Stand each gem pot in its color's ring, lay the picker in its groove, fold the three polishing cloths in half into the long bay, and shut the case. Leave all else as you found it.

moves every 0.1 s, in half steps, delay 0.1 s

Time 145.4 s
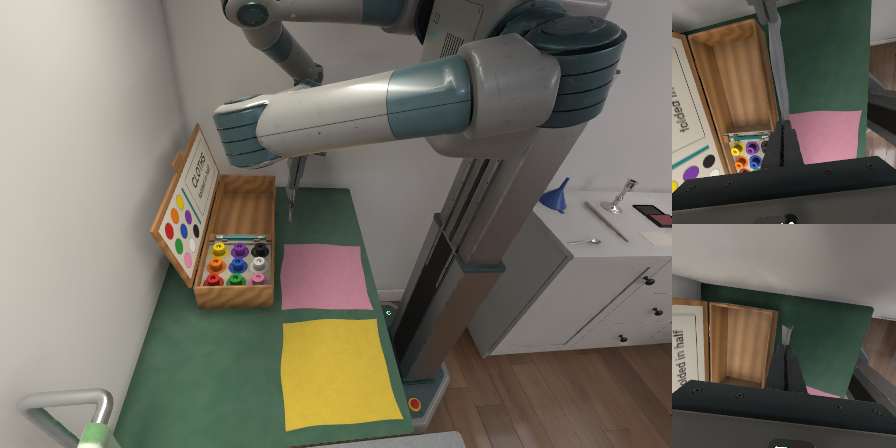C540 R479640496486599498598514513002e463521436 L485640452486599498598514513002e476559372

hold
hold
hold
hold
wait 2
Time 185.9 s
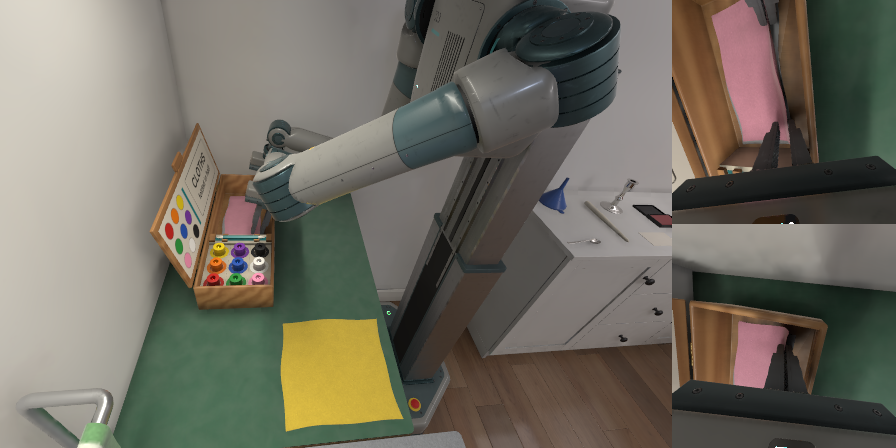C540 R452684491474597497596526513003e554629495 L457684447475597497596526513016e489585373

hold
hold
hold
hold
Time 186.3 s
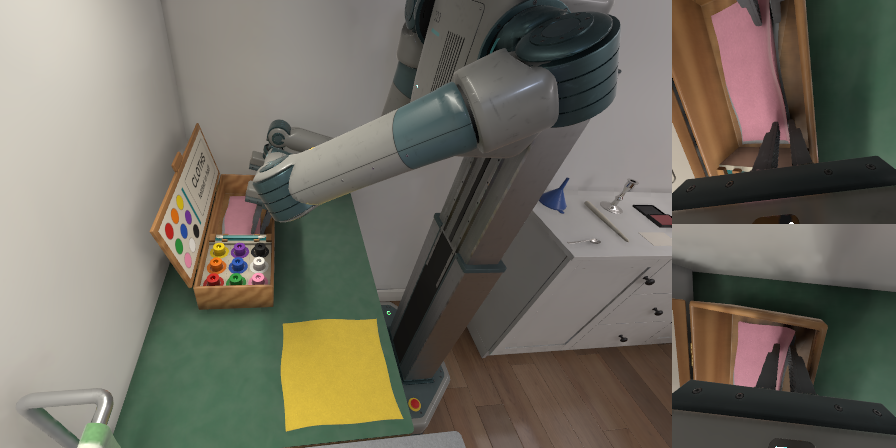C540 R452684491474597497596526513017e554629495 L458684447475597497596526513016e489585373

R506482499 L504484499
R510466498 L508468500
R514446499 L514446499
R518432498e499498513 L518432498e476468485
R520422498 L520422496
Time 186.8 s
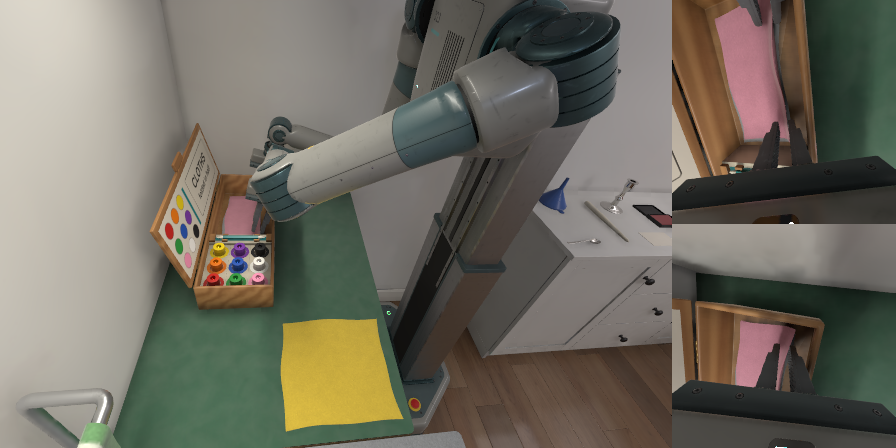C540 R453681491474597497596526513017e554629495 L458681447474597497596526513016e488584372

R522418495 L522418495
R521418492 L523418491
R520420490 L522420487
R518432488 L518432488
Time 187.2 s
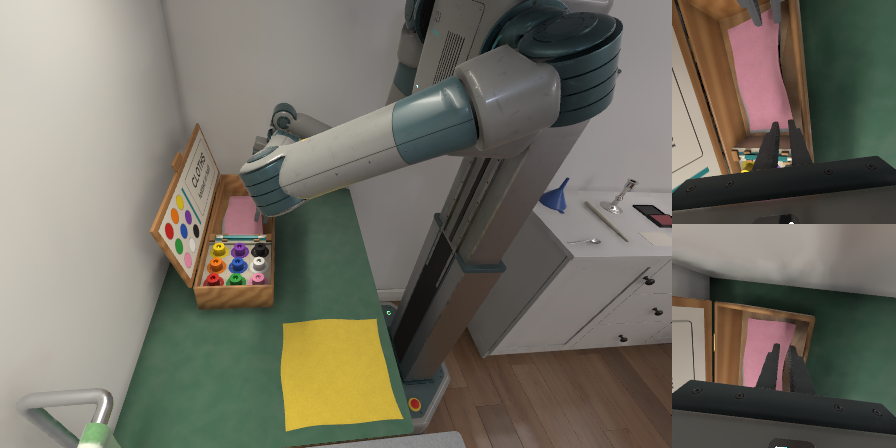C540 R455669491474597497596526513017e554628497 L461669447474597497596526513016e485578368

R514448489 L514448491
R510468492 L509468494
R505482497
L503492497
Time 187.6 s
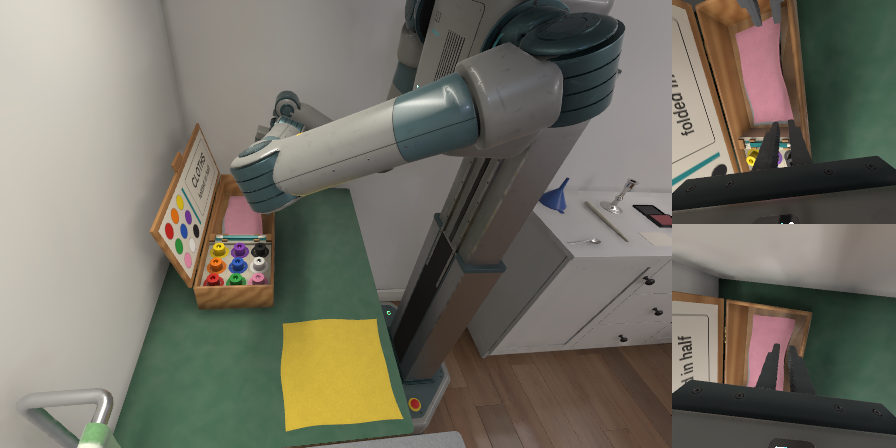C540 R457660489474597497596526513017e553628496 L463660446474597497596526513016e482575365

hold
hold
hold
R511498477500500500530 L510498478500500500530
R519496453 L519496453
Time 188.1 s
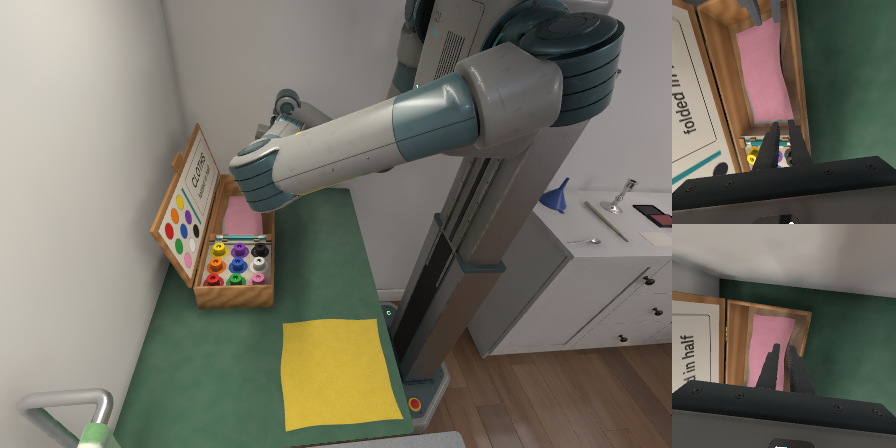C540 R458660489474597497596526513017e553628496 L464659446475597497596526513016e482574365

R530496422 L530496422e497494427
R538492400 L540494401
R545492386500500498500e524506438 L543494386
R546492382e523506434 L546494382500500498500
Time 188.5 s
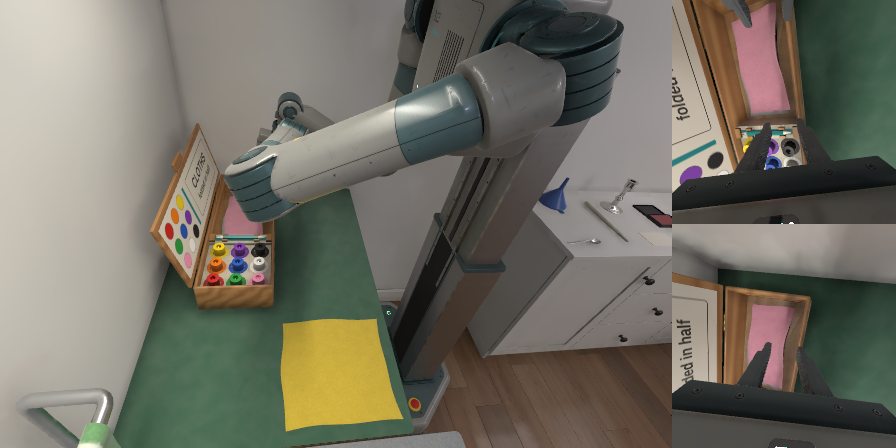C540 R461659481474597497596526513047e555629491 L467659437474597497596526513046e482574356

R546494382e522504432 L546494380
R546494380500500498500e525502427 L546494382
R548494379e525498425 L548494379500500498500
R546494382502498498500 L548494381
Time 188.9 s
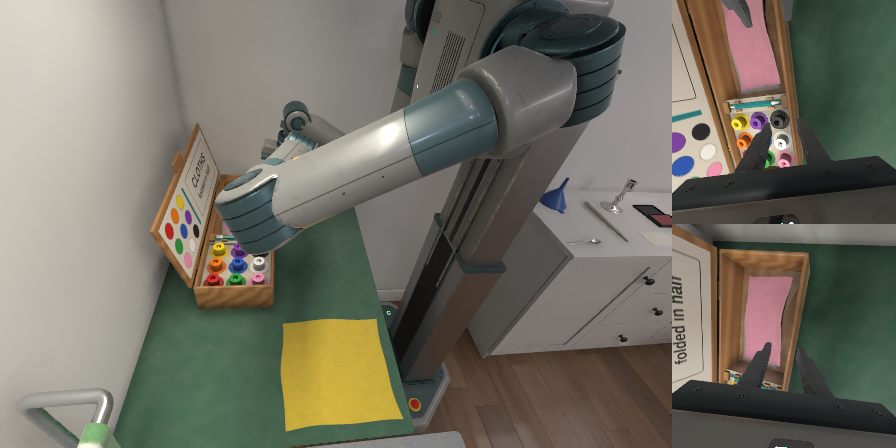C540 R468659463475597497596525513047e560630480 L474658419475597497596525513046e484573339

R543494395504488499500 L545496394499500496500
R538496410506474499500 L538498410
R533498425508462498500 L533500425499500496500
R529500435508456498500 L529500435499500496500
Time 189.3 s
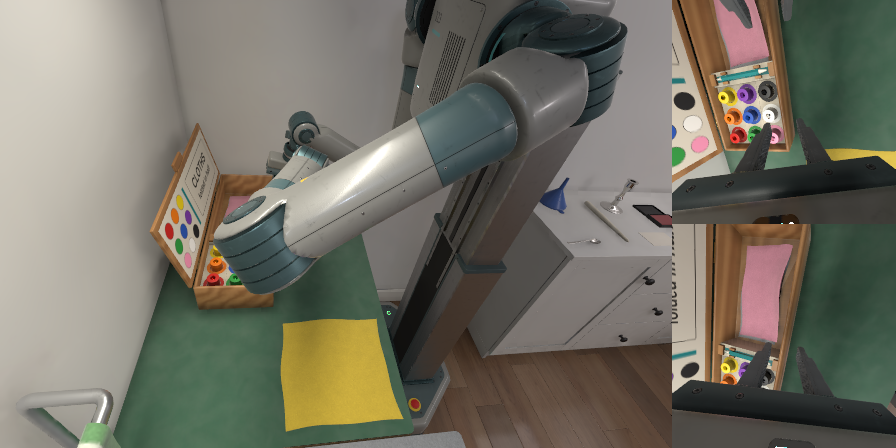C540 R475658446476597497596524517047e564630471 L480658402476597497596524513046e489571323

R528500439508452498500e482502512 L528500439499500496500
R528502439510450498500e479502515 L526500441499500496500
R528502439510450498500 L526500439499500496500
R528502439510450498500 L528500441501500496500
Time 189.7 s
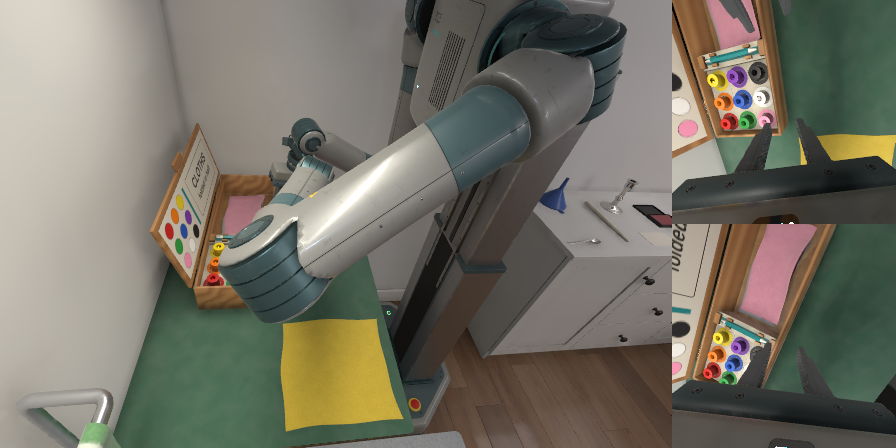C540 R479658436478597497589522541047e562630472 L485658392478597497597523513046e493570313

R526500441510450498500 L528502439
R528500441510450498500 L528502439501500496500e531480442
R528500441509450496500 L528502441
R528500441509450496500 L526500441499500496500
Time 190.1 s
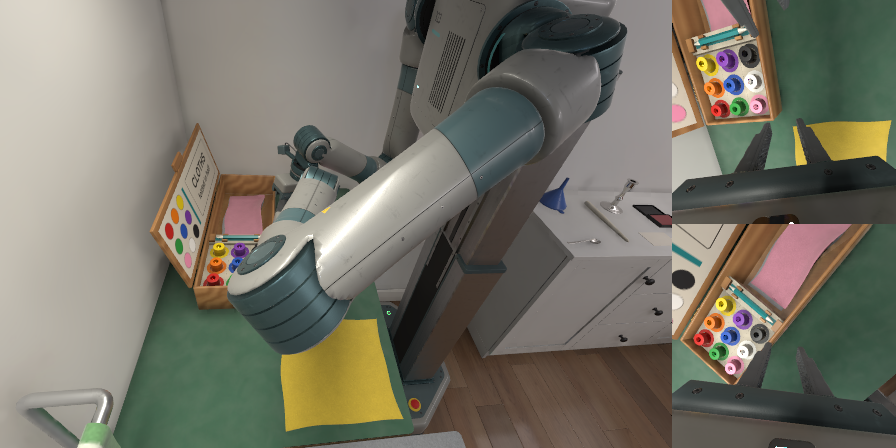C540 R483658427479598497575518564047e559630473 L489658383480598498597521513046e498568304

R526500441510450498500 L528500441
R528502441510450498500 L526500441499500496500
R529502443510450498500e462498496 L528502441
R529504445510450498500 L529502445
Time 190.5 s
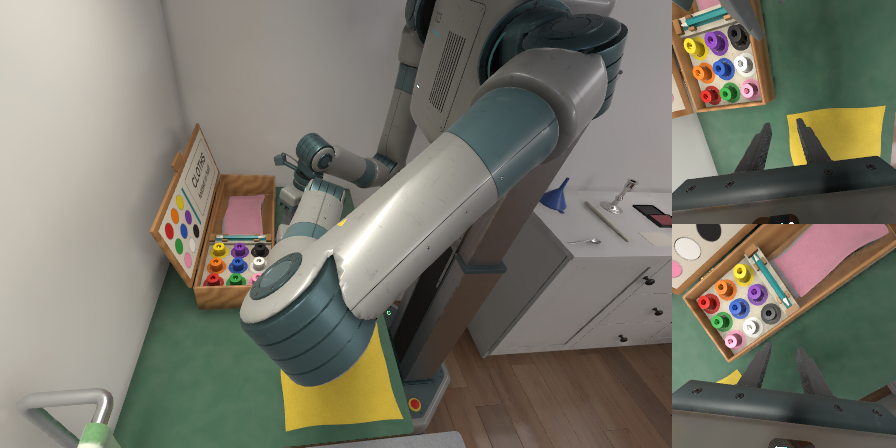C540 R487659417481598497556513582047e555630472 L493659374481598498597519513046e503565295

R526504451510450498500 L528504449501500496500
R525504456507450496500 L525504456
R524504460505450497500 L524504460501500496500
R525504462505450497500 L525504464
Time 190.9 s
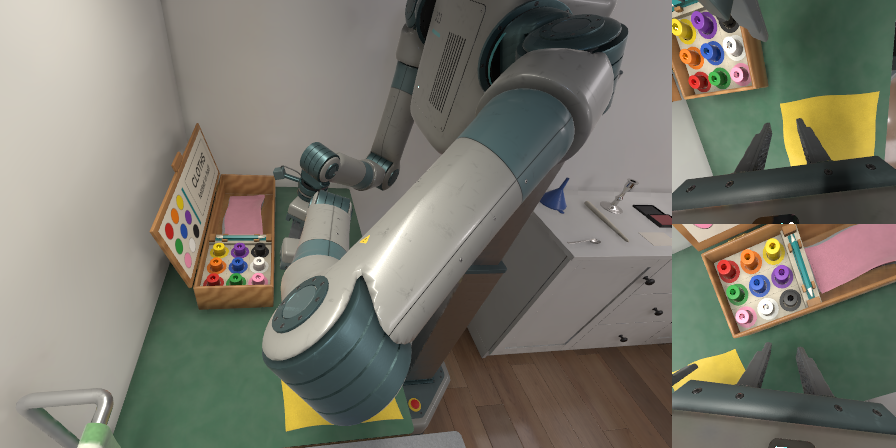C540 R491659409483599498532507594047e549629471 L497660365483599498598517513046e509563288

R525506464505450497500 L525504464499500496500
R525504464505450497500 L525504464e525484472
R525506466505450497500 L525506464499500496500
R527506466505448497500 L525506464499500496500
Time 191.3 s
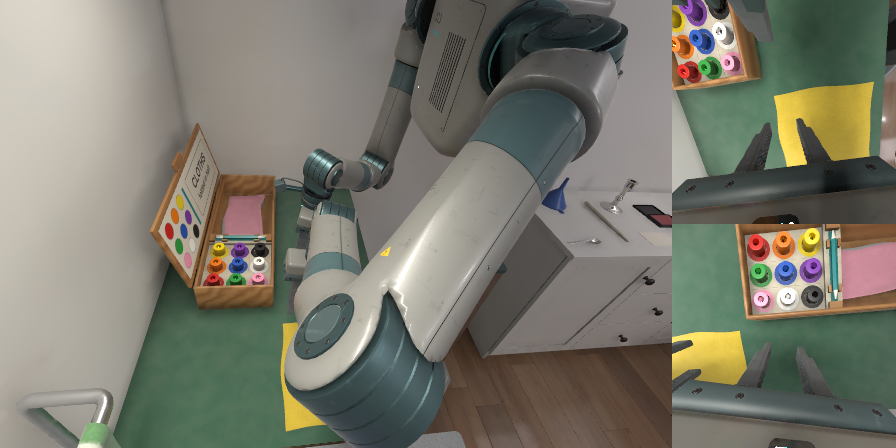C540 R494660403485599497506504600047e545629471 L500660359485599498598515513046e514562283

R525506464506448499500 L525506466
R525506464508448498500 L525506466501500496500
R525506464508450498500 L527506466
R525504464505450497500e459490488 L525504464501500496500
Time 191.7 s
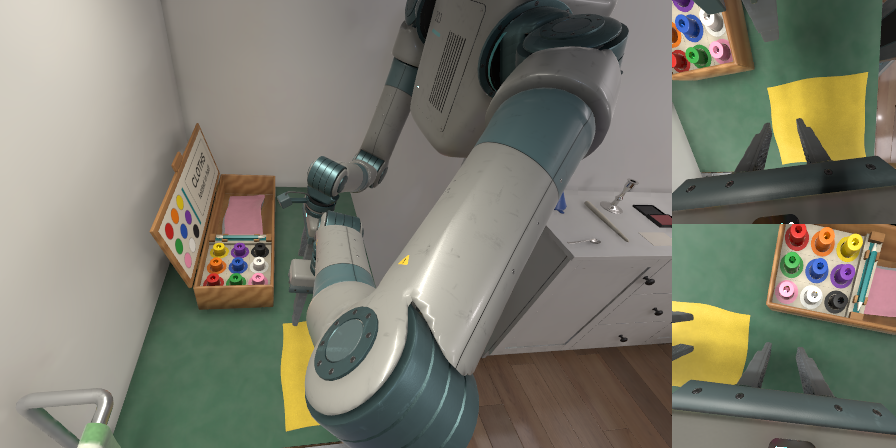C540 R498662398487599497479500598047e540628470 L504662354487599498598513513046e519560279

R527506466505450497500 L525504464
R525504466505450497500 L525504464499500496500
R525506466505450497500 L525506466
R525508466505450497500 L525508466499500496500
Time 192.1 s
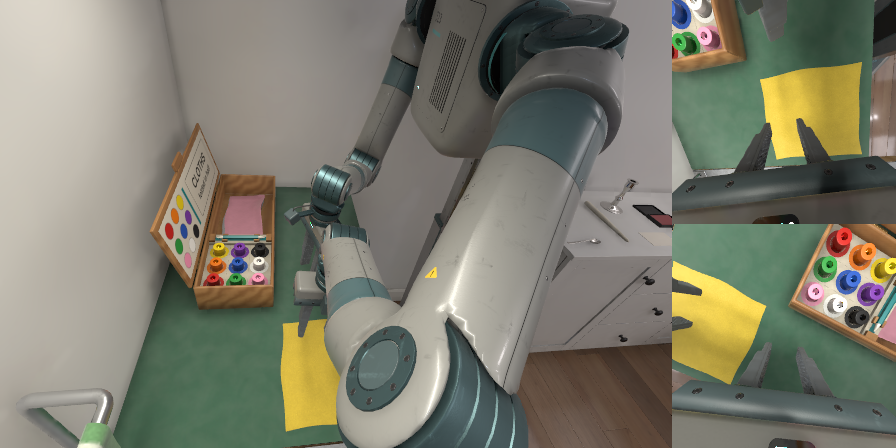C540 R502663392489599498454497589047e534626469 L507663348489599499599511513046e524557274

R525510466505450497500 L525510466
R526512468507450496500 L525512466501500496500
R525514466505450497500 L527514466501500496500
R527516464503450497500 L529516463
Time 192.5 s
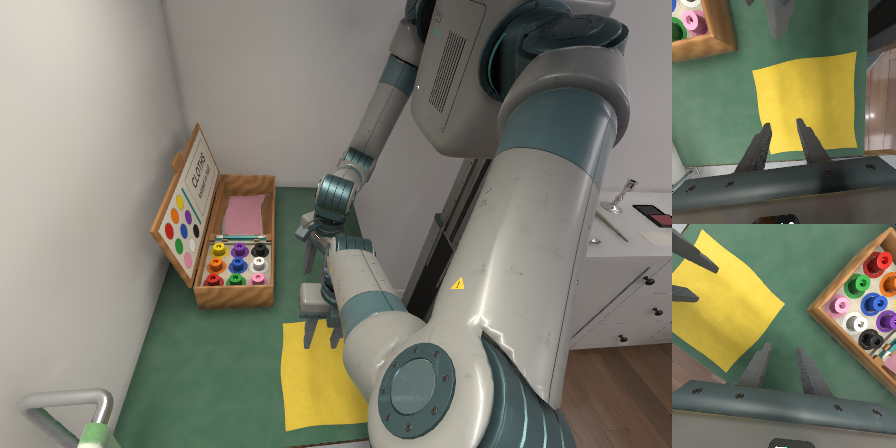C540 R505664386491600499432495573047e530625466 L511664343491600499599510513046e529556271

R529518461503450495500 L529520463501500496500
R529522461503448495500 L529522461499500494500
R529524463503448495500 L529524463e523488485
R529526463501450496500 L529524463499500494500e524492487
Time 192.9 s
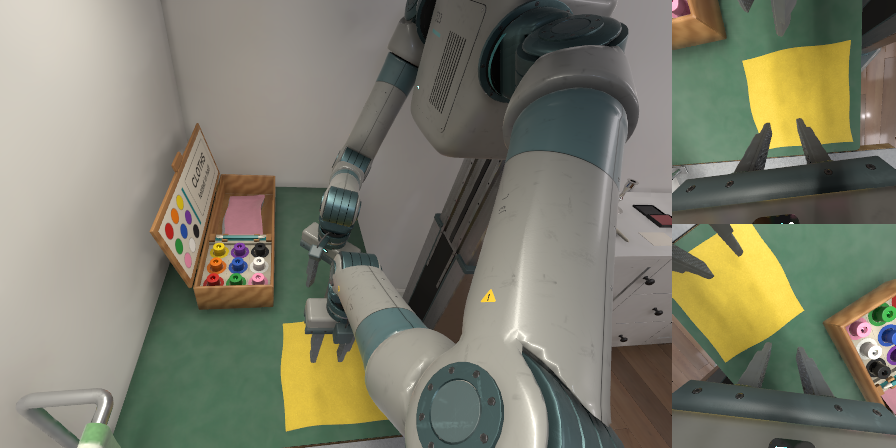C540 R509667380493600499415494553047e526623462 L515667337493600500599507513046e535555268

R527526464501450496500 L529526463501500496500e535496484
R529526463501450494500 L529526463501500496500e545502482
R529526465501450494500 L529526463501500496500e544502485
R529524463501450496500 L529526461501500496500
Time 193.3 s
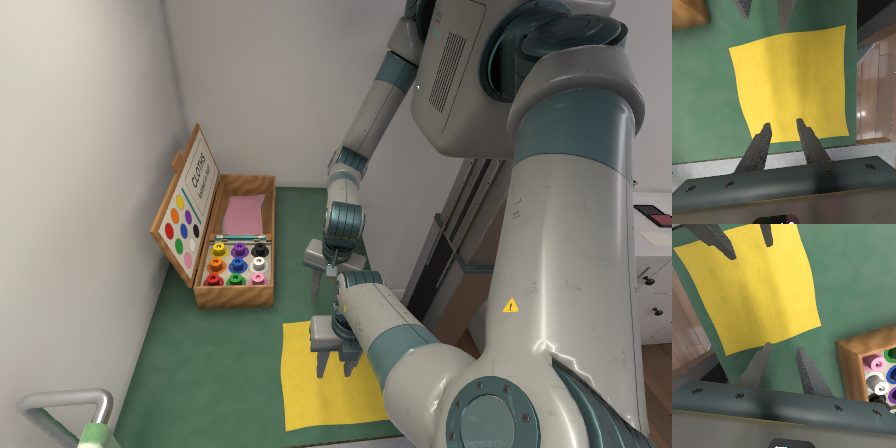C540 R514672374496600499404496528047e523621458 L519672331496600500599504513046e539554265

R529524463501450496500 L527526464501500496500
R527524466501450496500e465476462 L529524463499500494500
R522520471501458496500e460474468 L524520470
R518516480501468496500e460476474 L518514478499500496500
